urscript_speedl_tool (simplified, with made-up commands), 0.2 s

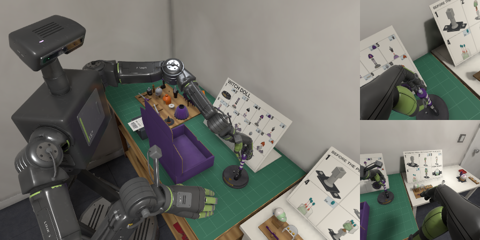R 26 607 348, 6 86 50, 99 -1 -12, 96, tips 15 -12 123, 21 106 124, 4 106 125, -13 107 122, -28 104 102. L 262 792 626, 13 96 -26, -90 0 -43, 11, tips 15 -32 124, 24 -58 125, 6 -57 125, -10 -43 56, -22 -42 51. Base. Camera 954, -1 68 74, 100 1 0

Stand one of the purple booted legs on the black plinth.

right: speedl(in_tool([0.000, 0.002, 0.001, 0.00, 0.00, 0.00]), a=5)
right: rq_move(0)
right: set_thumb([0.000, 0.000, 0.000])
right: set_index([0.000, 0.000, 0.000])
right: set_middle([0.000, 0.000, 0.000])
right: set_ring([0.000, 0.000, 0.000])
right: set_little([0.000, 0.000, 0.000])
left: speedl(in_tool([0.005, -0.001, -0.020, 0.00, 0.00, 0.00]), a=5)
left: rq_move(255)
left: set_thumb([0.000, 0.000, 0.000])
left: set_index([0.000, 0.000, 0.000])
left: set_middle([0.000, 0.000, 0.000])
left: set_ring([0.000, 0.000, 0.000])
left: set_little([0.000, 0.000, 0.000])
set_base([0.000, 0.000, 0.00])
